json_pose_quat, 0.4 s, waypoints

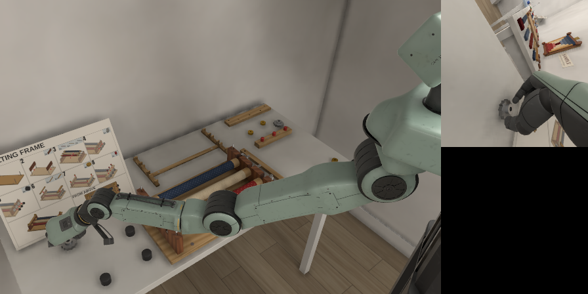R 851 328 853, 43 -26 -87, 51 86 -1, 21, tips 19 28 148, 20 84 150, 8 52 89, -14 49 79. Base. Camera 55 718 1871, 41 -66 -63, -83 -55 4
{"arm": {"position": [0.851, 0.328, 0.853], "rotation": [0.249, 0.254, 0.932, -0.071], "gripper": 0.021, "thumb": [0.019, 0.028, 0.148], "index": [0.020, 0.084, 0.150], "middle": [0.008, 0.052, 0.089], "ring": [-0.014, 0.049, 0.079]}, "base": [0.000, 0.000, 0.000]}

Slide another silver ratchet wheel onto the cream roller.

{"arm": {"position": [0.851, 0.328, 0.846], "rotation": [0.250, 0.254, 0.932, -0.070]}}
